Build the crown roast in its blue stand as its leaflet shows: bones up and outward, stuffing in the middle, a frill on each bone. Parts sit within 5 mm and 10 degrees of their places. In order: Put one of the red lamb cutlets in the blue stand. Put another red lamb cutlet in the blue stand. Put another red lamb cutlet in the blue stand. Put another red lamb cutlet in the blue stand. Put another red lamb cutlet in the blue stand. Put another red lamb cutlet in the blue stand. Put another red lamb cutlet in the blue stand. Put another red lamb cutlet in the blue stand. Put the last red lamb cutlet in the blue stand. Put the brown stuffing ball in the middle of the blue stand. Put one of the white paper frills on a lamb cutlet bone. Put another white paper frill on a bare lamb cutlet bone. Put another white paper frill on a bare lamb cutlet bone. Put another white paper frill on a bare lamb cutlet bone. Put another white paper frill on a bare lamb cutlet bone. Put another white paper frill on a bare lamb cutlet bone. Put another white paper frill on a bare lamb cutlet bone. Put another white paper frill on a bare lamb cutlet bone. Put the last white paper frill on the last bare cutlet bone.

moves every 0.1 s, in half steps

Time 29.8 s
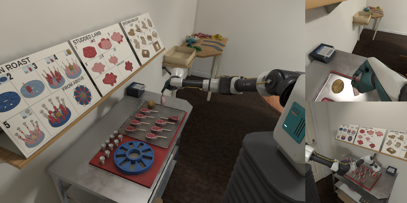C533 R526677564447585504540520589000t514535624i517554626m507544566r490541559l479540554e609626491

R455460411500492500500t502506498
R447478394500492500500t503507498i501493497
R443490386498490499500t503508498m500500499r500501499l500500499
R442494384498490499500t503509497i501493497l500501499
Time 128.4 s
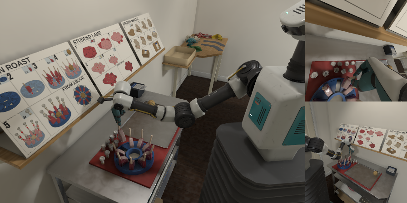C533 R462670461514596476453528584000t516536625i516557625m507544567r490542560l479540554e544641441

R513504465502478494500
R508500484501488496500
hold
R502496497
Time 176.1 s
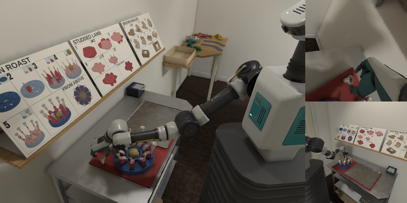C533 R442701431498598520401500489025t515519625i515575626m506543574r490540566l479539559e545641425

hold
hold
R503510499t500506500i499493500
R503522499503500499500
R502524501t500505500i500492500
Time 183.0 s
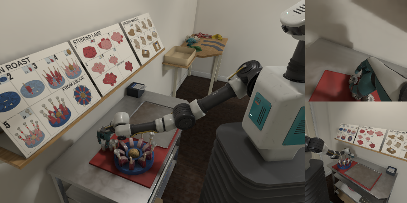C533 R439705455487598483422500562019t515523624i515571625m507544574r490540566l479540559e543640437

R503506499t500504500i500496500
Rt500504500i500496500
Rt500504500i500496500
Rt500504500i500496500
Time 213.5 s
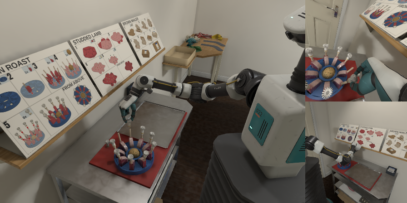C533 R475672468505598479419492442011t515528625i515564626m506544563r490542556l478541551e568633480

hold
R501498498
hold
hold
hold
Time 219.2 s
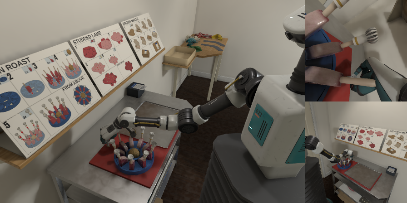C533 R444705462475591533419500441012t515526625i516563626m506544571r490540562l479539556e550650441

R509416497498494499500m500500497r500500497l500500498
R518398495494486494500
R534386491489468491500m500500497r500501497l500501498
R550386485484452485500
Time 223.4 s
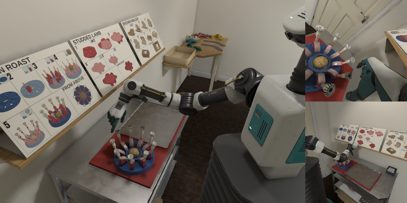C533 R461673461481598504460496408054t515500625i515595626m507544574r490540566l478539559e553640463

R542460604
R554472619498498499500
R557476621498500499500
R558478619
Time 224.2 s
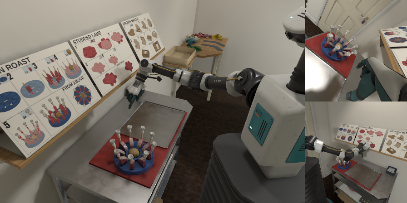C533 R479665502480598503460495408054t515500625i515595626m507544574r490540566l478539559e566620487

hold
hold
hold
hold
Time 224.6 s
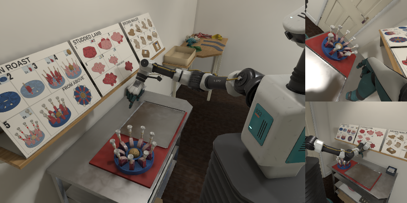C533 R480665502480598504460495408054t515500625i515595626m507544574r490540566l478539559e567620488

hold
hold
hold
hold
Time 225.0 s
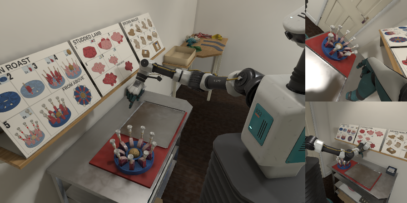C533 R480665502480598504460495408054t515500625i515595626m507544574r490540566l478539559e567620488

hold
hold
hold
hold
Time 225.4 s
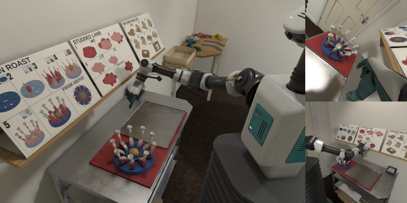C533 R480665502480598504460495408054t515500625i515595626m507544574r490540566l478539559e567620488

done
